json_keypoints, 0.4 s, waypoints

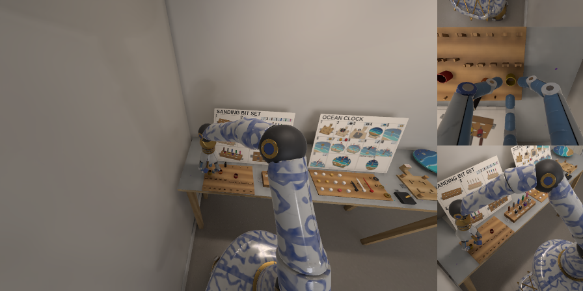R 410 382 902, -1 0 -100, 25 97 0, 32, tips 0 -24 146, 21 12 147, -21 12 147. Base. Camera 15 181 1541, 64 25 -72, 36 -93 0
{"arm": {"points": [410.5, 381.3, 1022.5, 403.5, 356.5, 902.4, 416.2, 406.7, 902.5], "thumb": [0.0, -23.8, 146.5], "index": [20.6, 12.1, 147.0], "middle": [-20.7, 12.1, 146.5]}, "base": [0.0, 0.0, 0.000]}

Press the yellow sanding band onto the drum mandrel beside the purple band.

{"arm": {"points": [410.2, 380.7, 1016.2, 403.6, 356.7, 896.0, 416.3, 407.0, 896.4], "thumb": [0.0, -23.9, 146.5], "index": [20.7, 12.2, 147.0], "middle": [-20.9, 12.1, 146.5]}, "base": [0.1, 0.0, 0.000]}
